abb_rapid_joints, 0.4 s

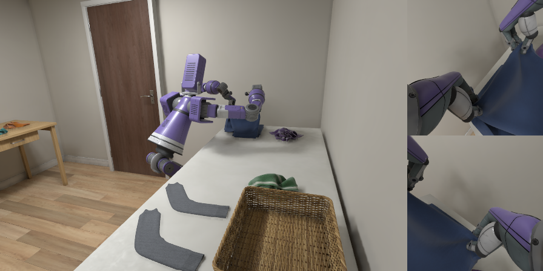R joints 114 52 -56 93 80 -75 5, 614 -213 966, 6 3 -100, 85 53 7, 1, tips 20 32 124, 21 50 126, 4 47 126, -13 47 122. L joints 142 16 -88 107 70 -97 97, 512 -36 967, 1 0 -100, -99 -14 -1, 3, tips 16 -32 124, 21 -50 126, 5 -49 127, -13 -48 122. Torso joints 289. Base. Camera -969 -1477 1393, 60 74 -30, 77 -64 -5
T_ROB_R: MoveAbsJ [114.2,52.1,-56.0,93.2,80.3,-75.0,5.4], vmax, fine, tool0;
T_ROB_R: g_MoveTo 1.3;
T_ROB_R: Set_thumb [19.9,32.4,124.1];
T_ROB_R: Set_index [21.1,50.1,125.6];
T_ROB_R: Set_middle [4.3,47.3,125.7];
T_ROB_R: Set_ring [-12.9,47.0,122.1];
T_ROB_L: MoveAbsJ [141.7,16.3,-88.1,107.2,69.9,-97.1,96.8], vmax, fine, tool0;
T_ROB_L: g_MoveTo 2.6;
T_ROB_L: Set_thumb [16.1,-32.2,124.2];
T_ROB_L: Set_index [21.4,-50.2,125.6];
T_ROB_L: Set_middle [5.1,-49.4,126.5];
T_ROB_L: Set_ring [-13.0,-47.8,122.0];
Set_torso [289.3];
Set_base [0.0,0.0,0.0];

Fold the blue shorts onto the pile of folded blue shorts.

T_ROB_R: MoveAbsJ [114.3,44.6,-57.9,83.3,77.8,-73.9,1.2], vmax, fine, tool0;
T_ROB_R: g_MoveTo 0.0;
T_ROB_R: Set_thumb [20.4,71.6,103.8];
T_ROB_R: Set_index [18.2,24.4,112.0];
T_ROB_R: Set_middle [5.2,34.5,117.9];
T_ROB_R: Set_ring [-12.9,46.8,122.0];
T_ROB_L: MoveAbsJ [138.5,17.6,-90.0,101.2,67.5,-94.5,93.4], vmax, fine, tool0;
T_ROB_L: g_MoveTo 0.0;
T_ROB_L: Set_thumb [20.6,-73.3,103.3];
T_ROB_L: Set_index [17.4,-24.1,111.3];
T_ROB_L: Set_middle [5.0,-34.9,118.3];
T_ROB_L: Set_ring [-12.4,-46.4,121.9];
